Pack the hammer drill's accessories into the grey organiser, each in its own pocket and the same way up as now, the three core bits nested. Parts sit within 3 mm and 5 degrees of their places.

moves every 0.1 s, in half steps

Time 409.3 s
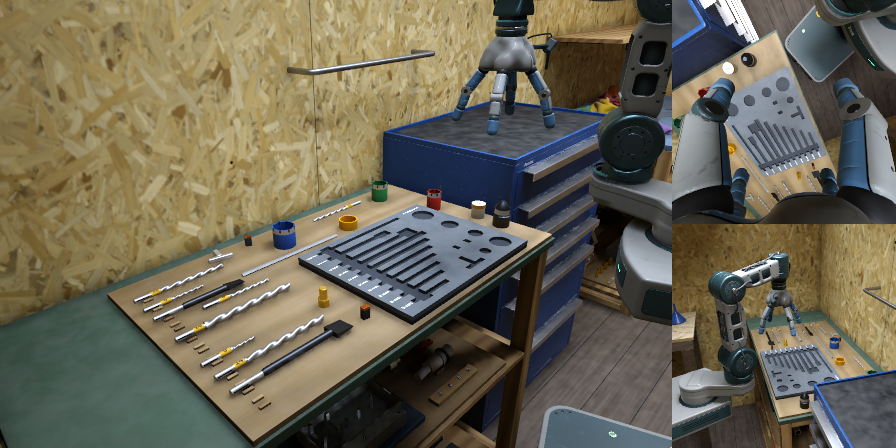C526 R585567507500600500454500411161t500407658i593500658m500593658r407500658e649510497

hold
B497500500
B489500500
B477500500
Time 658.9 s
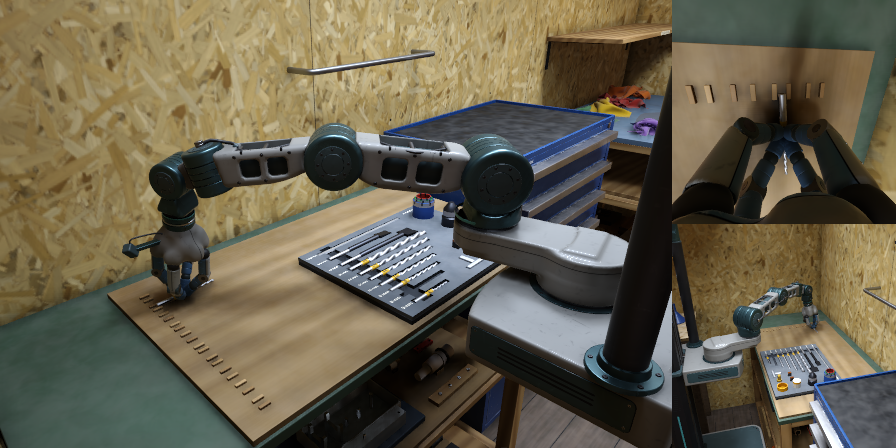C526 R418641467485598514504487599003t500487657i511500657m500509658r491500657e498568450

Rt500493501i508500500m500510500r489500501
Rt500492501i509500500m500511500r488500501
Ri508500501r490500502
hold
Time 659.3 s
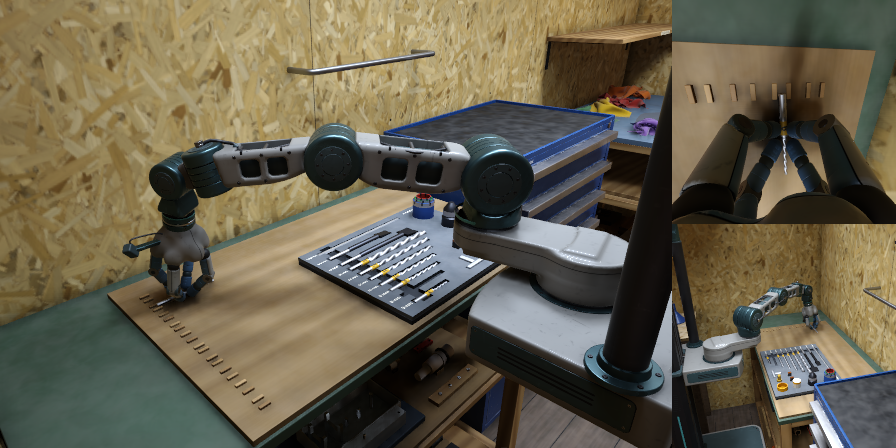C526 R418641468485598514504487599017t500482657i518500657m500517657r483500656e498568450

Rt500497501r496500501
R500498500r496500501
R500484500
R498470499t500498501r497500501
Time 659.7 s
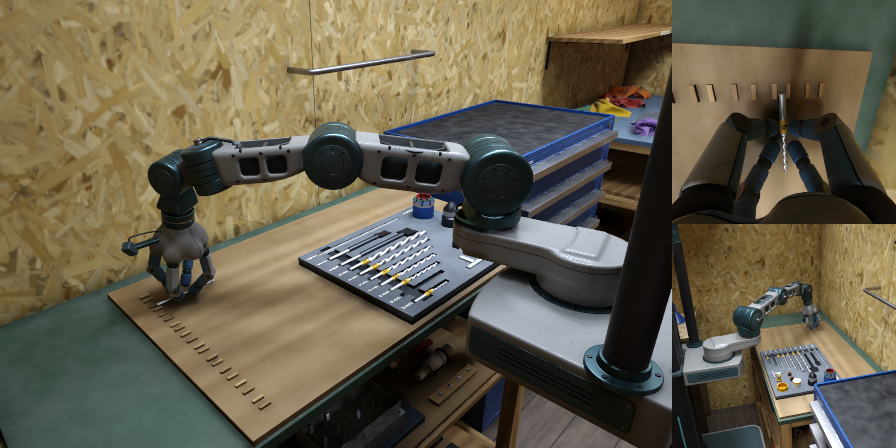C526 R418640467485598514503487599023t500479657i521500657m500520657r479500657e498567450

R493472490499500498500t500501500r500500501
R491486482497500497500t500501500r501500500
R493498483
hold
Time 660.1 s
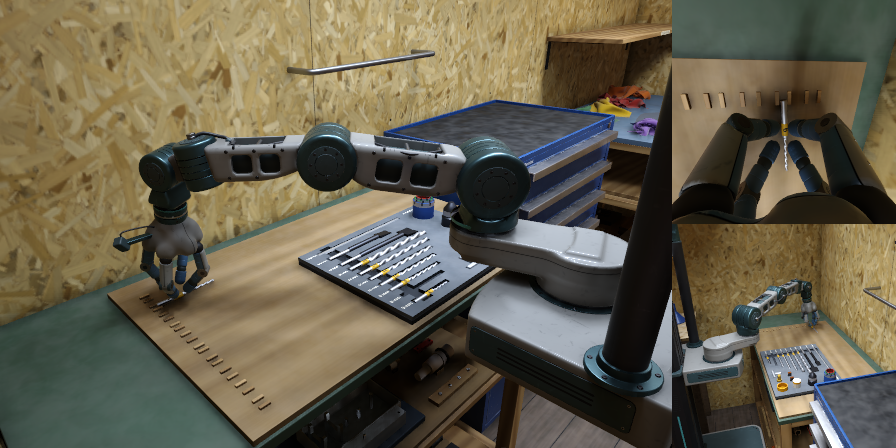C526 R417636464486598512503488599022t500479658i521500657m500520657r479500658e496567447

hold
hold
hold
R494510500499496498500
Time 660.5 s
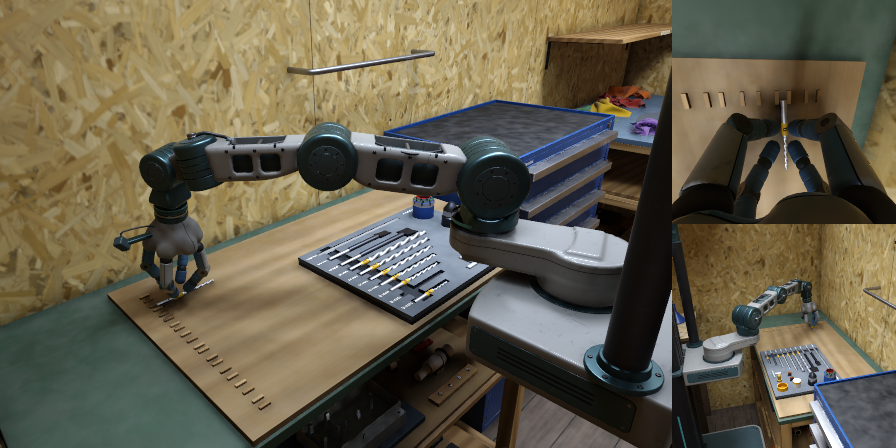C526 R417636465486598512503488599022t500479658i521500657m500520657r479500658e496567447

R489522499498490499500
R491528498
R497522503
R499512502
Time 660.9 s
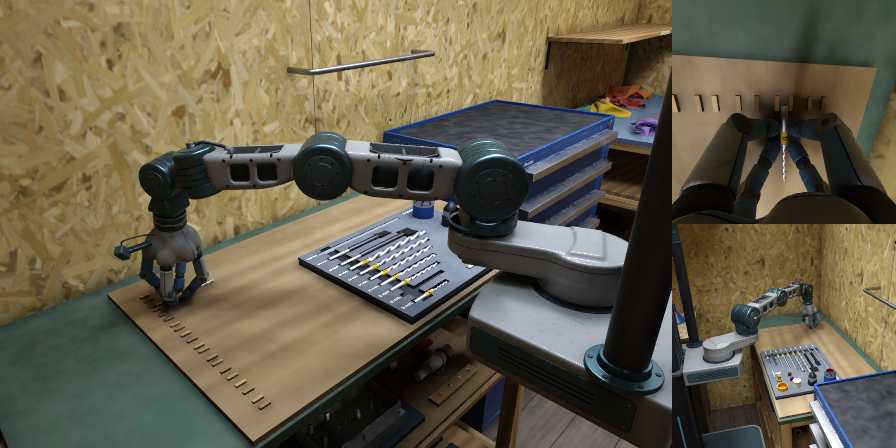C526 R415641465487599511499489599022t500480657i521500657m500520657r480500657e495571447

hold
hold
hold
Rt500505500i496500500m500496500r504500500
hold
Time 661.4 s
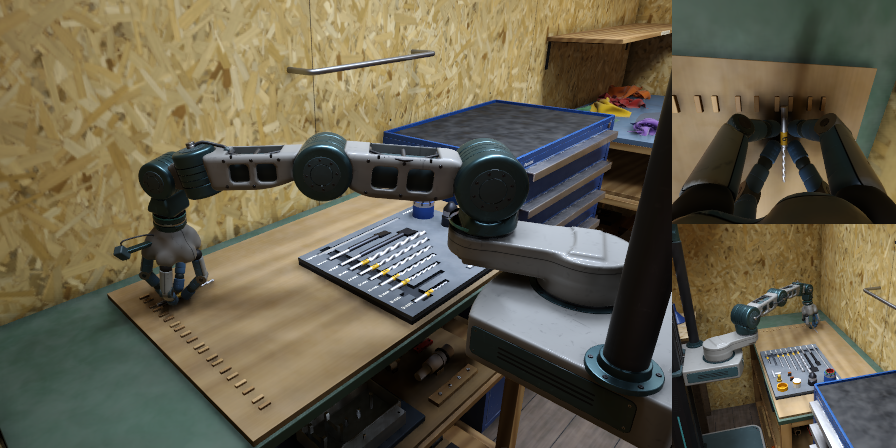C526 R415641465487599511499489599018t500482657i519500657m500519657r481500657e494571447

Rt500505500i496500500m500496500
Rt500505500i496500500m500495500r504500500
Rt500504500i496500500
Ri496500500m500495500r504500500
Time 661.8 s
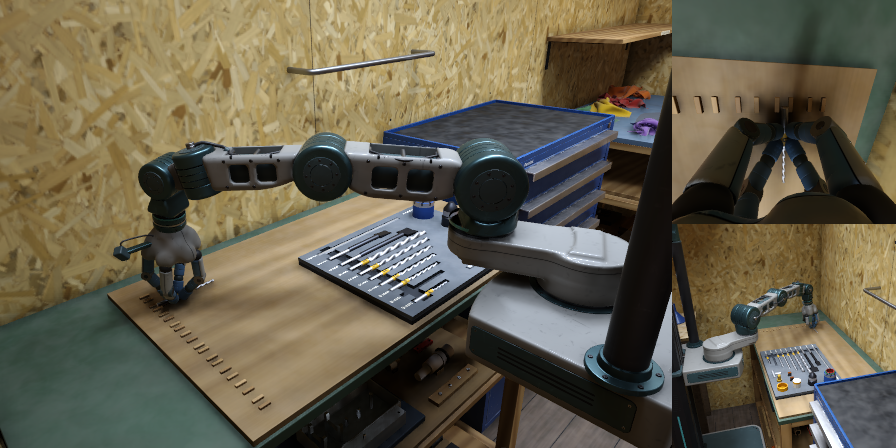C526 R415641465486599511499489599009t500487658i515500657m500515658r485500657e494571447

Rt500499500i501500500m500501500r504500501
Rt500501499i499500499m500498499r501500500
Rt500506497i492500496m500491495r506500496
Rr505500496
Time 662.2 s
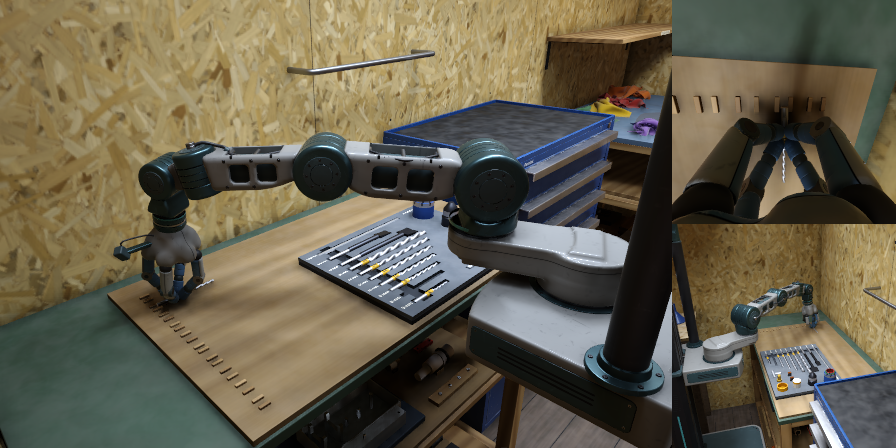C526 R415641465486599511499489599008t500488657i514500657m500514657r487500657e494571447

Ri493500497m500492496
Ri493500497m500493497r506500497
Rt500506497i492500496m500492496r507500496
Ri491500495m500490495r508500496
R500494500t500507496i490500494m500489494r509500495
R500480500t500508496i489500494m500488494r510500495
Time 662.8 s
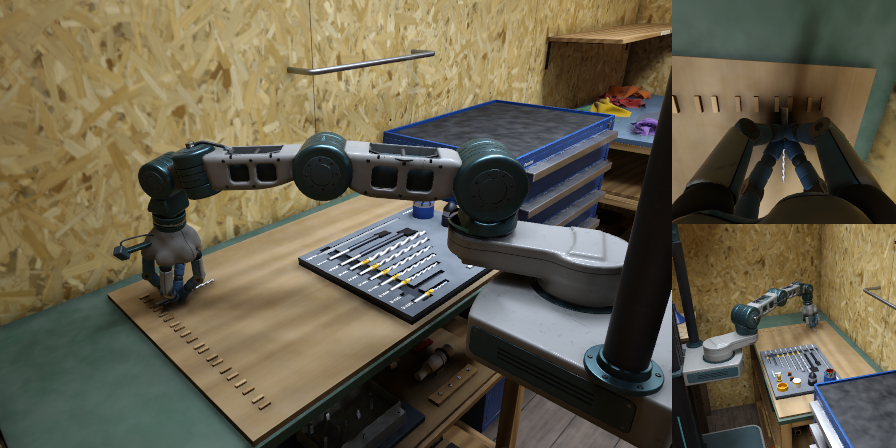C526 R415640465487599511499489599005t500488657i513500656m500512657r488500656e494571447

R511462501t500509495i487500493m500487493r512500493
R533450499t500510495i486500493m500486492r513500493
R563452503499500498500i485500491m500485491r514500492
R592464501499502496500t500511494i484500491m500484491r515500491e577414538
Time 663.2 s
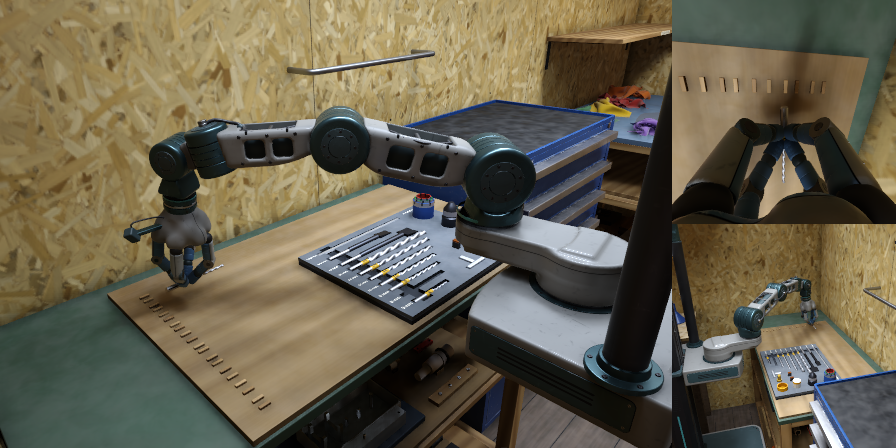C526 R424631465487598511499489599005t500488657i513500656m500512656r488500656e501561451

R614478499498502494500t500512494i483500490m500482490r516500491
R624490496498502492500t500513493i482500489m500481489r517500490
R626498497497502490500i481500488m500480488r518500489
R626500497499502490500t500514492i480500487m500479487r519500488
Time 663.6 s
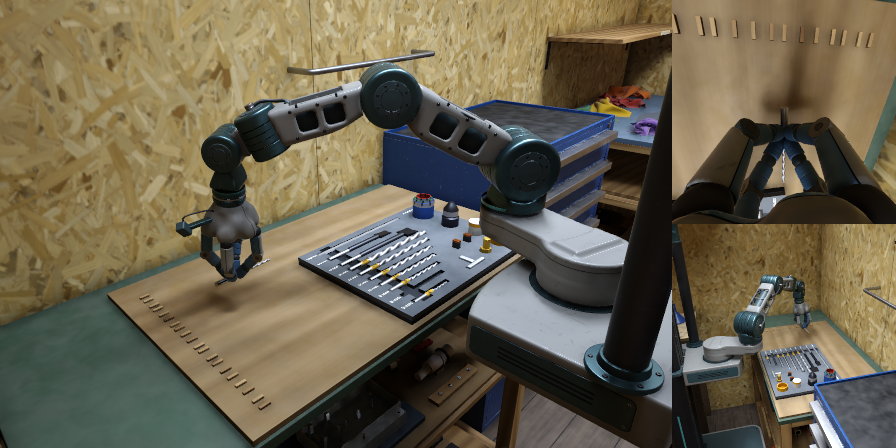C526 R449630464491599511500489599005t500489657i513500656m500512657r488500656e521545457

R626500497499502490500t500515491i478500486m500478486r520500487
R626498497497502490500m500477486r522500487
R624500498497502488500t500516491i476500485m500476485r523500486
R624500498499502488500t500517490i475500484m500475484r524500485
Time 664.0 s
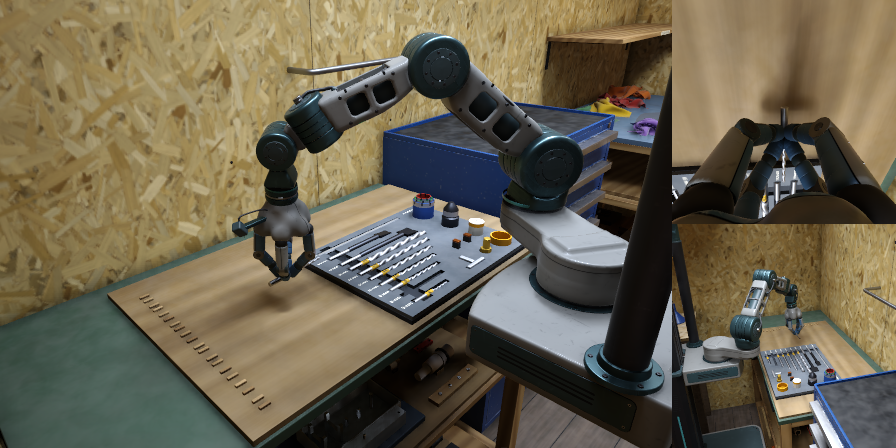C526 R476629464497599510500490599005t500489657i513500656m500512657r488500656e540534460

R626500497499502488500t500518489i474500483m500474482r525500483
R627500499499502490500e585464505
R627500499499502490500t500519488i472500481m500472480r527500481e584470503
R624500498499502490500
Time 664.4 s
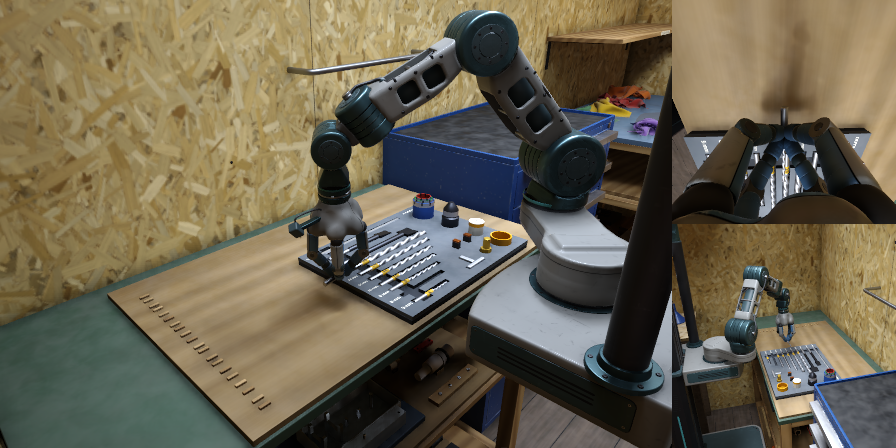C526 R502629463503599510501490599005t500489657i513500656m500512657r488500656e558526460

R624500498499502490500t500520487i471500479m500470479r528500480
R622500499500502492500
R616500498500502492500
R599504499498502492500
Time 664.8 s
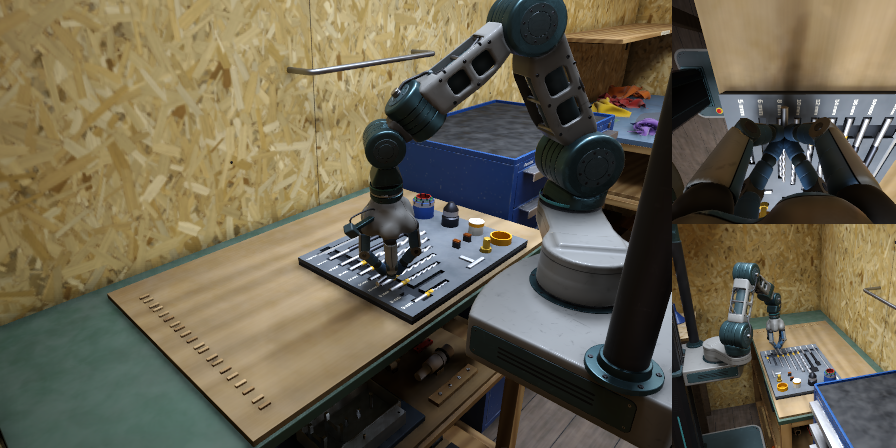C526 R527630463508599510502490599005t500489657i513500656m500512657r488500656e575519460

R577510499498502494500
R549520498
R527518499
R510510499
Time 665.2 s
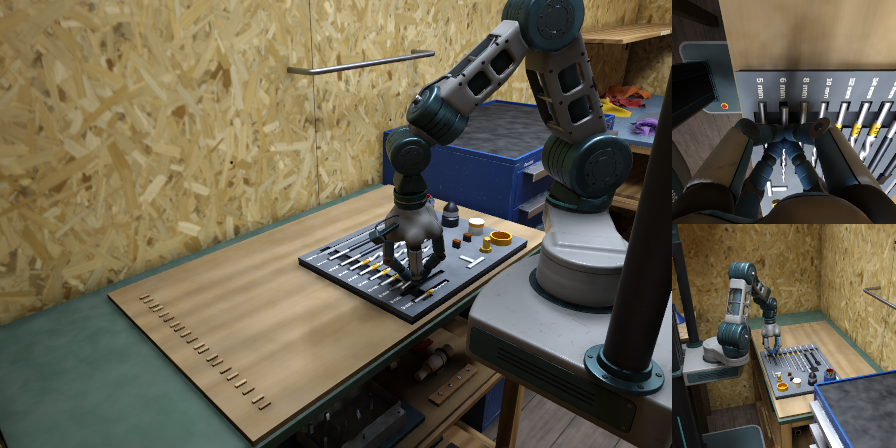C526 R536633462510599510502490599005t500489657i513500656m500512657r488500656e581517460

hold
R500500500499500498500
R498500501
hold
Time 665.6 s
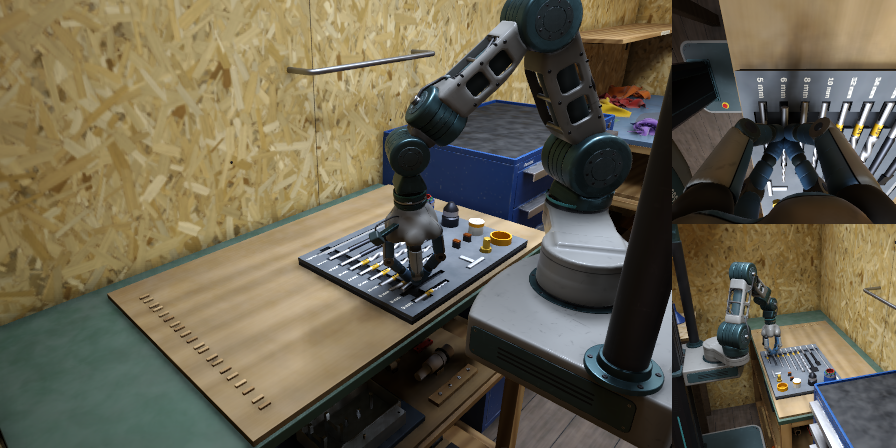C526 R536633463510599510502490599005t500489657i513500656m500512657r488500656e580517460

hold
R500504500500498500500
R501510502500496500500
R501514502
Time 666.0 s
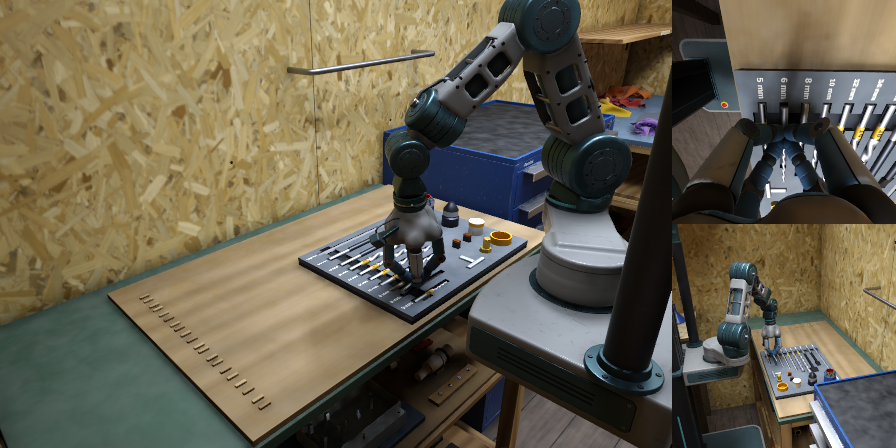C526 R536634463510599510501490600005t500489657i513500656m500512657r488500656e580518460

R500514500
R497510497
R496504495
R497500497499500502500
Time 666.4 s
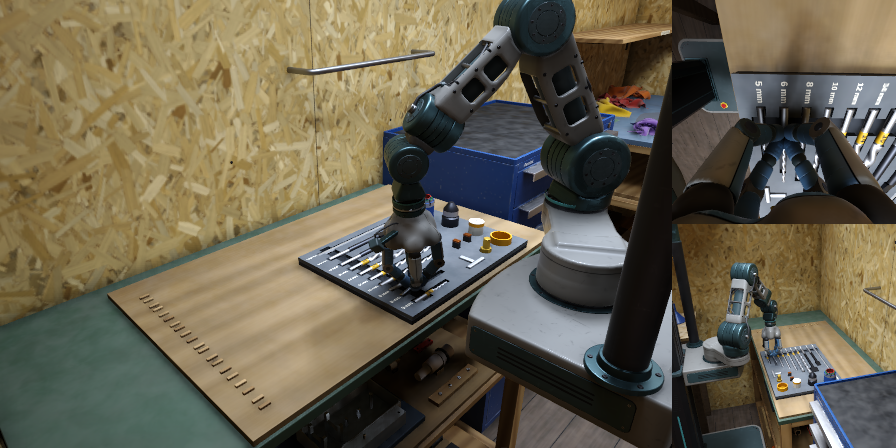C526 R536636462510599510501490600005t500489657i513500656m500512657r488500656e578519460

R500498500497500503500
R501498502497500503500
R500500500
hold
hold
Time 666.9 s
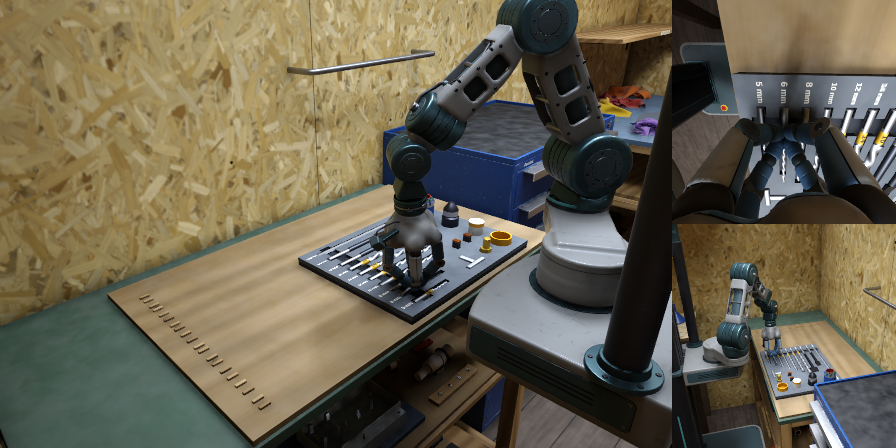C526 R536636462509599508501492600005t500489657i513500656m500512657r488500656e579518460

hold
R500500500t500518489i474500482m500473481r525500482
Rt500507495i486500492m500486491r513500492
Rt500495500i502500499m500502499r497500499
Rt500491501i508500501m500508501r491500501
Rt500490501i509500501m500510501r490500501
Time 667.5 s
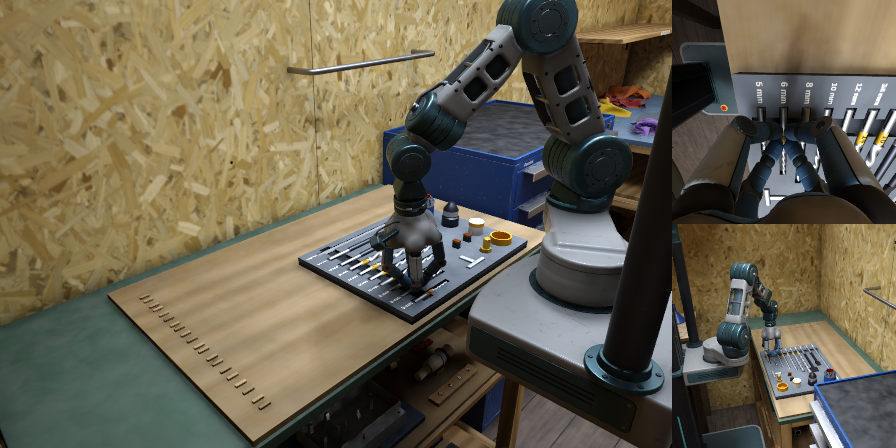C526 R536636462509599508501492600014t500483657i516500656m500516657r484500656e579518460

Rt500493501r492500502
Rt500498501i503500501m500503501r497500501
hold
R500490500t500501500m500499500r501500500
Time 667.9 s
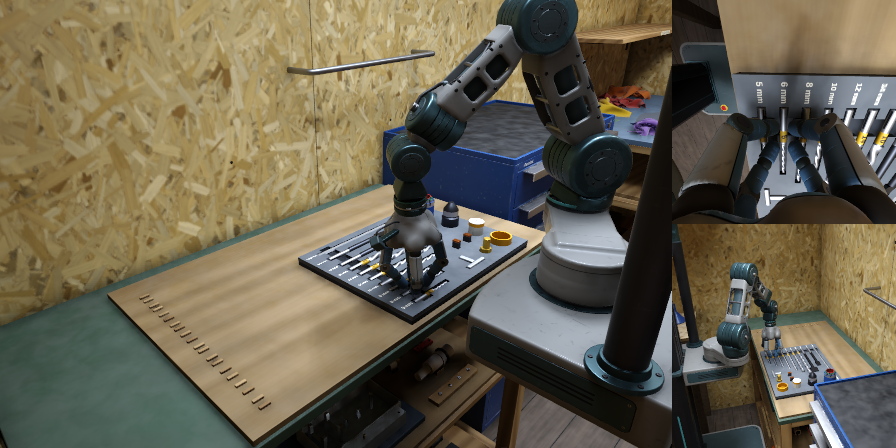C526 R536636462509599508501492600023t500479658i521500658m500521658r479500657e579518460

R500474500
R500458500
R500446500
R500444500
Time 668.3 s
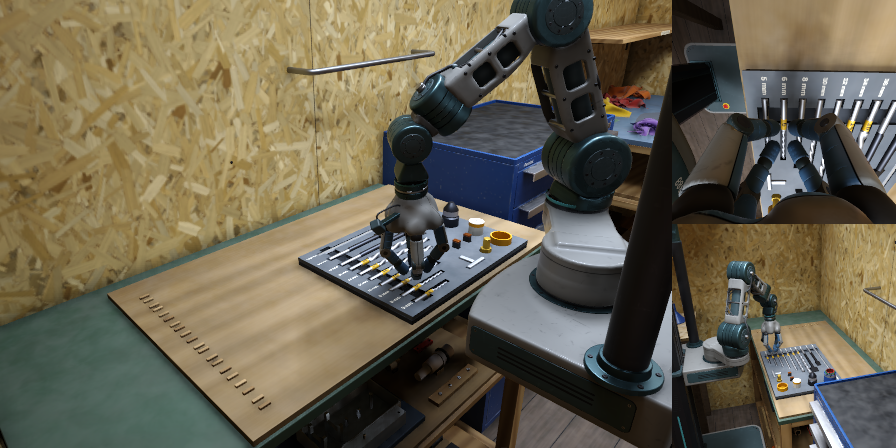C526 R536627462508599508501492600022t500479657i521500658m500520657r480500657e584516461

R500448500
R500462500
R500482500
hold
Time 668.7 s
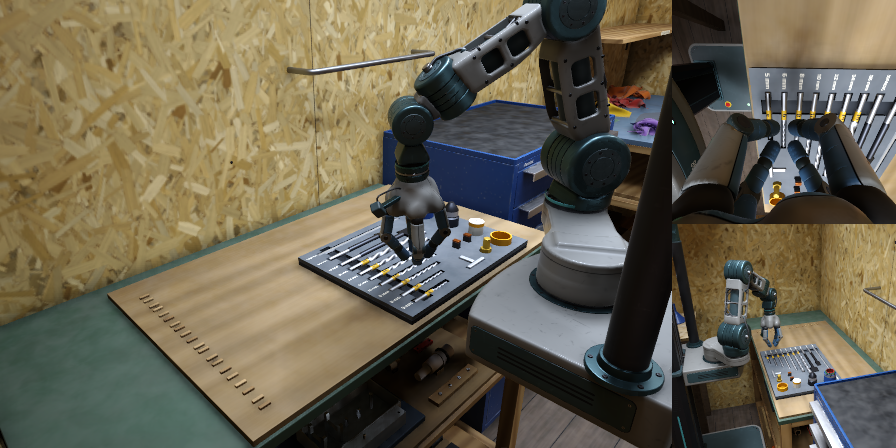C526 R536620462508599508501492600022t500479657i521500658m500520657r480500657e589514461

hold
R499482502t500494500i506500500m500506500r494500500
R500460506t500482500i518500500m500518500r482500500
R502440516t500474500i529500500m500529500r471500500
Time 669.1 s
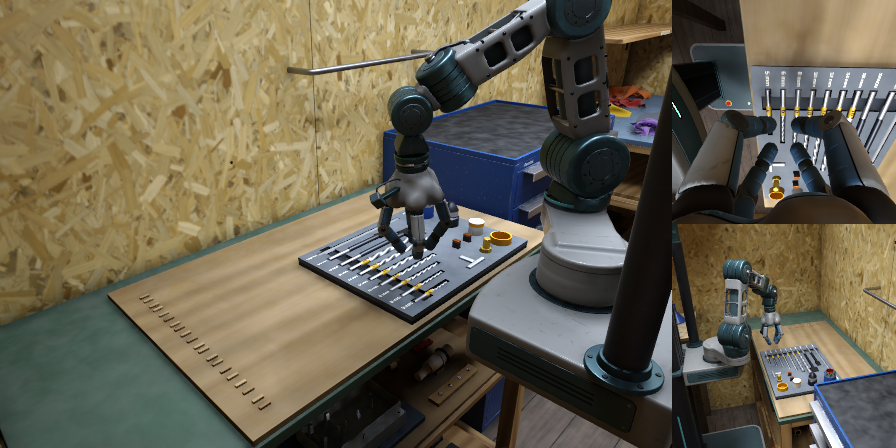C526 R536615463508599508501492600042t500469658i530500658m500530658r470500657e591513462

R504426530499500502500t500470500i533500500m500534500r466500500
R510422557495500504500t500477500
R513426584493502506500
R516446601493502506500
